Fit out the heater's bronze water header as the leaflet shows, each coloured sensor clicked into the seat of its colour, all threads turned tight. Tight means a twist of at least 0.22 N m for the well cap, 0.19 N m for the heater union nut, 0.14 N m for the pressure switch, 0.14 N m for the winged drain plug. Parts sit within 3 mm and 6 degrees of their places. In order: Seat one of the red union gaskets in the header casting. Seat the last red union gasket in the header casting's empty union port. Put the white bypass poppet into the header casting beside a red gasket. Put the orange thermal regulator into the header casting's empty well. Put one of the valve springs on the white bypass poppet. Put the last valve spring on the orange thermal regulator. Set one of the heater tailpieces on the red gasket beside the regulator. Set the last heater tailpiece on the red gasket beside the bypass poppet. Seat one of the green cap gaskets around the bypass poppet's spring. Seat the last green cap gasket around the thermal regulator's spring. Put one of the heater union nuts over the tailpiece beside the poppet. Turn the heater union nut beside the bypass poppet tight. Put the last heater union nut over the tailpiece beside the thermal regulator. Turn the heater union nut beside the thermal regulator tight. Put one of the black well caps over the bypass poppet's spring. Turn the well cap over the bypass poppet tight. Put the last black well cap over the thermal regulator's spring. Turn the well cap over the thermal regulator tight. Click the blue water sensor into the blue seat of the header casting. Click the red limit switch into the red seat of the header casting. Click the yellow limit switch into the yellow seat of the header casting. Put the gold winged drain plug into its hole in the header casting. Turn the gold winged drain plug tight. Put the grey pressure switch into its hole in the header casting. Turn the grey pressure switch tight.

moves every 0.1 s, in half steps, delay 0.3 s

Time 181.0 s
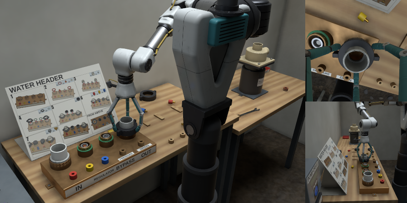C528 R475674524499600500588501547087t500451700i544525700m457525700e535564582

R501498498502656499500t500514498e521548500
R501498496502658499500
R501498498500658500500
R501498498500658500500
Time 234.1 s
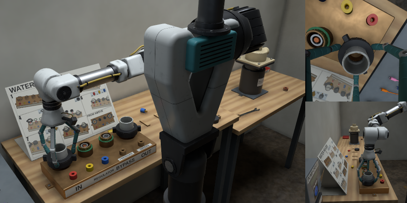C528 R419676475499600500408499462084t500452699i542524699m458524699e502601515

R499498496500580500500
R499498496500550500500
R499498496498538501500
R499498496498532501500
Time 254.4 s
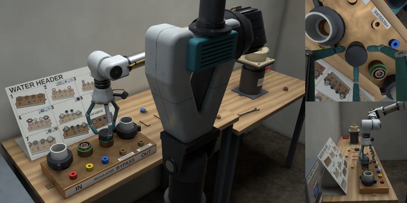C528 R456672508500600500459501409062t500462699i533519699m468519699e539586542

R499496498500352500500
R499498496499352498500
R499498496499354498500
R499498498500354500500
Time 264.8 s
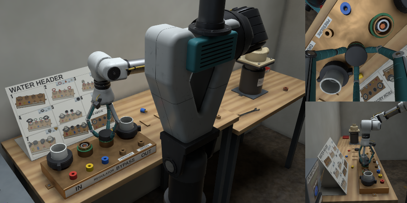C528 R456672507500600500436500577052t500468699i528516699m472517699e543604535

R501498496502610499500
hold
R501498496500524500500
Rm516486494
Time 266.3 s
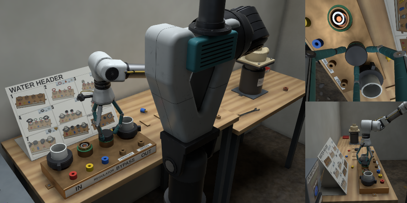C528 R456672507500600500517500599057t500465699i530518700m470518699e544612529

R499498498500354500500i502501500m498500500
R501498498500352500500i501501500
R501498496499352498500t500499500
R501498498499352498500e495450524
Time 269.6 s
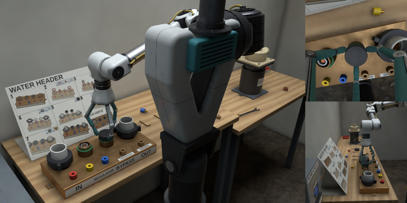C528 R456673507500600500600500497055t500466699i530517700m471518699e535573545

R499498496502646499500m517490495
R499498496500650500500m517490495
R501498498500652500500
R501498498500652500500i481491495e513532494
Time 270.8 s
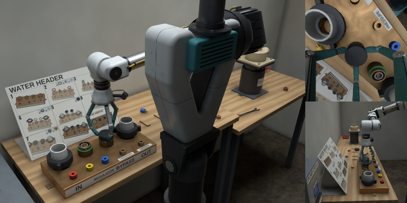C528 R456673507501600500429500430052t500468699i528516699m472516699e540590541

R501498496502652499500
R501498498501652502500e514540483
R501498498501646502500
R499498498500622500500
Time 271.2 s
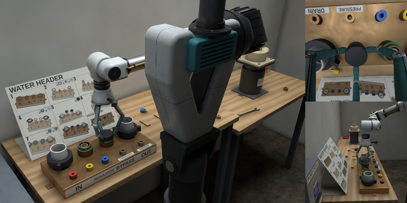C528 R456673507501600500400501496052t500468699i528516699m472517699e541595539

R501498498500594500500
R499498498502572499500m518490495
R499498496502562499500
R501498496502558499500
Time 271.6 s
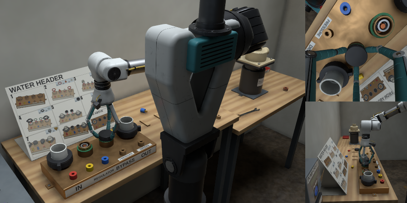C528 R456673507500600499429501571052t500468699i529516699m472517699e543602536

R499496496500556500500
R499498496500556500500i480493495m514487496
R499498496500554500500
R497498497500546500500i478496495m511484496
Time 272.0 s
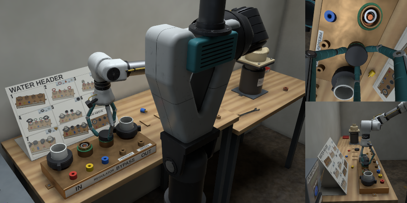C528 R456673508500600500457500590052t500468699i530515699m475519699e543606534

R499498498500492500500i476497495
Ri476500495m510480495
hold
hold
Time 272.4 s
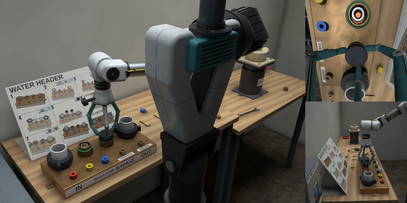C528 R456673507500600499478501598052t500468699i530512699m476522699e543608532

Ri480498495
hold
R504498499502506499500m513481495
R504498499502510499500i480499496
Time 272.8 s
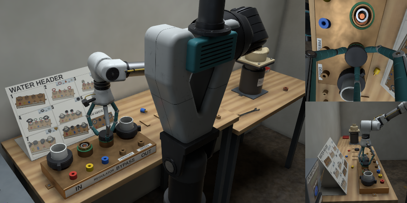C528 R456673507500600499467501594052t500468699i528515699m472519699e543607533

R504498499500514500500
R504498499500514500500
Ri480500496m512480495
Rm512479495
hold
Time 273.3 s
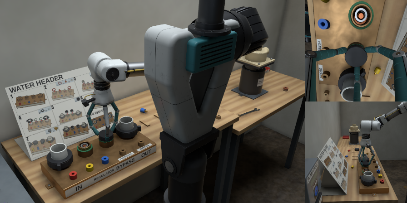C528 R456673507500600500471500596052t500468699i528515699m473520699e544608533

hold
Rt500509498i487498497m510488497
R504496499t500503499i496500499m502496499
R504494499t500499500i500501500m499500500
R504492499t500499500i500501500m498500500
R501484498t500498500i500501500m497500500
R501476498t500498500i500501500m497501500
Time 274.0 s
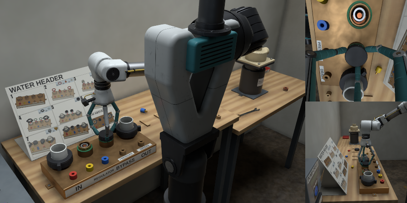C528 R456673507500600500473500596054t500467699i530515699m473521699e544608533

R499458498t500494500i505504500m494502500
R501444496t500494500i506504500m494501500
R499432496i505504500e490462522
R499428496t500498501m497499501e488442531
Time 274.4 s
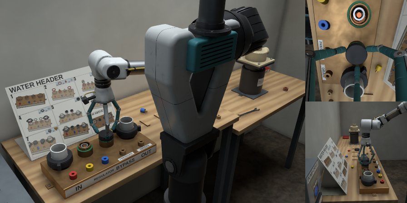C528 R456671508500600500474500597058t500465699i531517699m470521699e544607533

R499446498i500501500e491446528
R499468498
hold
hold
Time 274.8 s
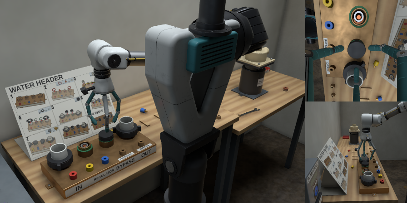C528 R456659508500600500474500597071t500459700i536521699m464521700e542600537

hold
hold
R502480499
R508466506e507464519
R531466528500492500500e537446533
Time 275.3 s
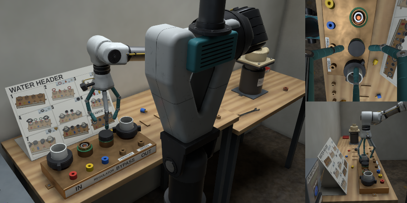C528 R456658507500600500474500597071t500459700i536521699m464521700e542598538

R558484556500484500500e573448535
R584504582500476500500
R599518598500470500500
R606528607500468500500
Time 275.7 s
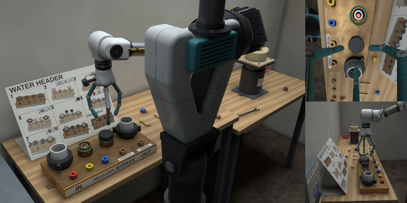C528 R460654511500600500471500596071t500459700i536521699m464521700e546592542

R608532608500466500500
R606534609500466500500
R608536608500466500500
R606536609502468499500
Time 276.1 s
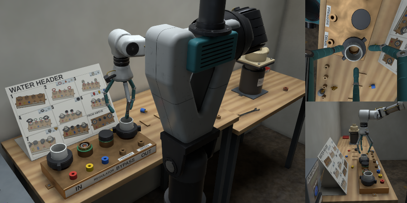C528 R474657526500600499457500590071t500459700i536521699m464521700e561589544

R606536609502468499500
R608536608502468499500
R608536608502466499500
R608536608502466499500
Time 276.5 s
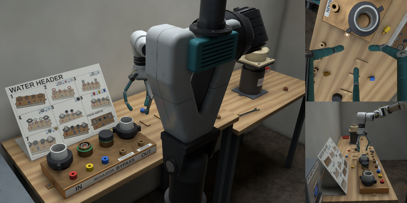C528 R492663544500600499441500581071t500459700i536521699m464521700e581585543

R608536608500466500500
R608536608500466500500
R608534608500468500500
R608536608502468499500
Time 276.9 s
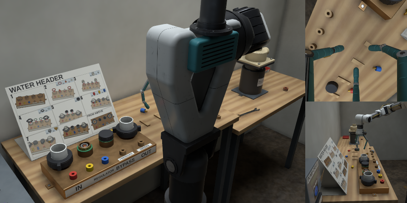C528 R512671565500600500425500567071t500459700i536521699m464521700e598580539

R606534609502468499500
R603534603502468499500e513488496
R597530597502470499500e506494498
R585526586502472499500e500498500
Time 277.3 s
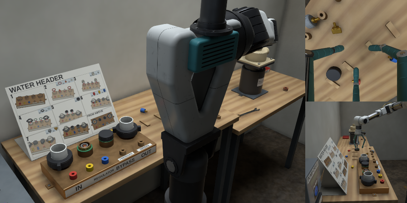C528 R529677583500600499415500552071t500459700i536521699m464521700e604577537

R573522573502476501500
R558518556502482499500
R543512542502486499500
R526506524
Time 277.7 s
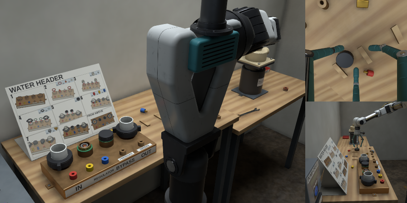C528 R543682596500600499408500539071t500459700i536521699m464521700e605576536

hold
hold
hold
hold
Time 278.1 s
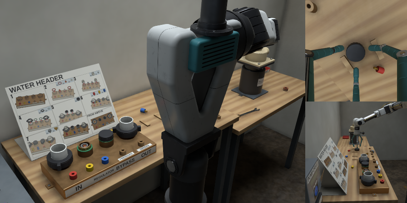C528 R550684604500600500405500532071t500459700i536521699m464521700e604577537

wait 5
R499510498
R498526499501498502500
R498538499
R499536498
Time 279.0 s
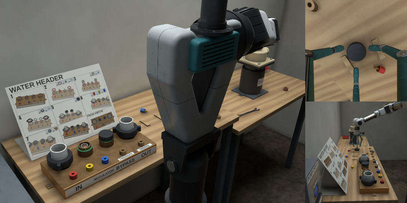C528 R550684604500600500405500532071t500459700i536521699m464521700e604577537

R501524496
R499512496
hold
hold
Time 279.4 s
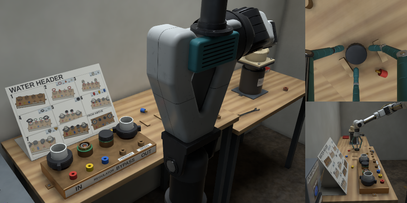C528 R549691604499600500405499531071t500459700i536521699m464521700e602580537

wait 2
Rt500505500i496497500m505497500
hold
Rt500506500i496497500m505497500
Rt500506500i496498500m505497500
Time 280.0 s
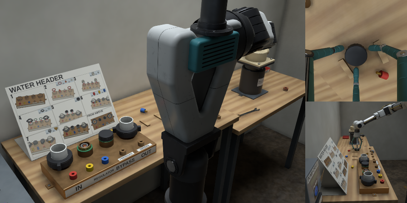C528 R549691604499600500405499531070t500459700i536521699m464521700e602580537

Rt500506500i496498500m505497500
Rt500506500i496498500m505497500
Rt500502499i498499500m502498499
Rt500508498i490494498m510494497
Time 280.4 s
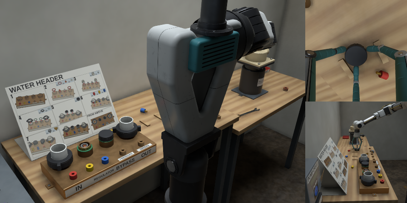C528 R549691604499600500405499531056t500467700i531518699m470517700e602580537

Rt500514496i482489495m518489494
Rt500518495i478487493m523487493
R499484498m522487494
R499466498
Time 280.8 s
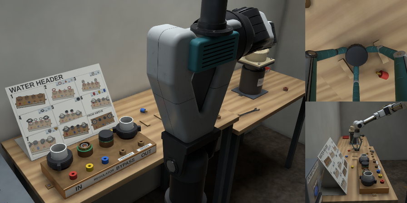C528 R549691604499600500405499531053t500468699i530517700m472517699e602580537

R499436496500494500500
R496406495500480500500
R478388481500456500500
R448388459500430500500
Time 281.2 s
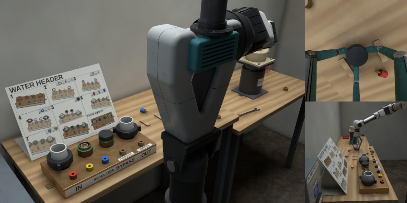C528 R550687604499600500405499531051t500470699i529517699m472517699e603579537

R414406433500410500500e500474506
R391428417499398498500e484486511
R377450407499394498500e468496518
R372464404500392500500
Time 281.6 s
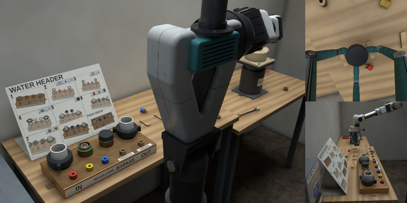C528 R543671599499600500400499499051t500470699i529517699m472517699e607573536

R372472402500392500500
R371478400500392500500
R370482398500394500500t500515497i478488494
R372484396500394500500
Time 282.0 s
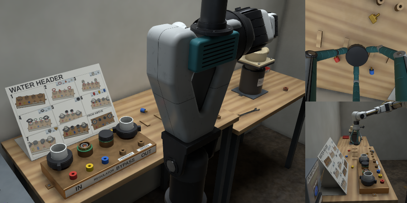C528 R523664585500600500418500442051t500470699i529517699m472517699e601573539

R373484393500394500500
R377482392500392500500e417512522
R382482386500392500500
R385484383498392501500m523488493
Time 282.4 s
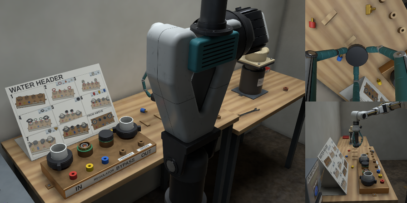C528 R502662568500600500465500406051t500470699i529517699m472516699e589577543

R388484378498394501500
R391484375500394500500
R395482374500394500500
R400482371500392500500
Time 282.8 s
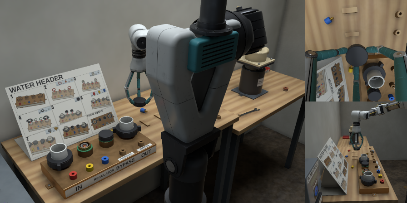C528 R483659550500600500525500403051t500470699i529517699m472517699e574579546

R401484368500392500500
R403484368500392500500e383496490
R405488365498392501500
R405490365498394501500
